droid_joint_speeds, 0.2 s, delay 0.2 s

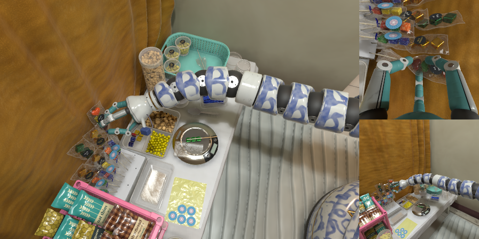R joints -26 24 3 5 65 -15 -30, 985 374 472, 45 84 -30, 67 -10 73, 32, tips 0 -24 147, 20 12 147, -22 13 147. Torso joints 15. Camera 570 471 1185, 32 -32 -89, -74 -67 -3

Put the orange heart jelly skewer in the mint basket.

[0.01, -0.04, -0.02, 0.05, 0.02, 0.03, -0.02, 0.83, 0.000, 0.016, 0.000, 0.010, 0.006, 0.003, -0.016, 0.010, -0.001, 0.000]
